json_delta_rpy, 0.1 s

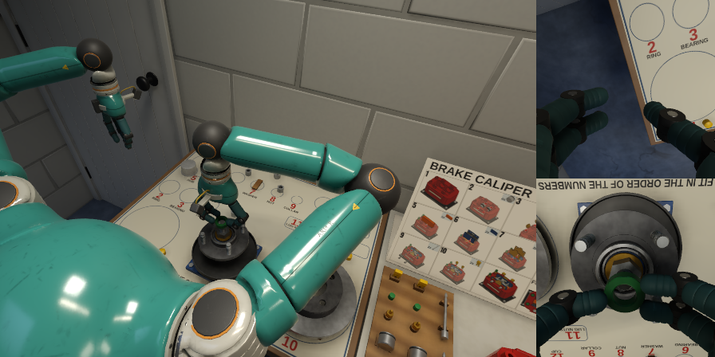R 326 -70 158, 0 -1 -100, -2 100 -1, 24, tips 0 -22 129, 12 19 130, -12 18 130. L 417 304 211, 0 0 -100, -34 -94 0, 30, tips 0 24 146, 12 -23 146, -12 -23 147. Base. Camera -42 -337 710, 68 29 -67, 43 -90 5

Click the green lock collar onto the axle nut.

{"right": {"position": {"x": -0.6, "y": 0.0, "z": -2.1}, "grip": 0.07}, "left": {"grip": 0.24}}
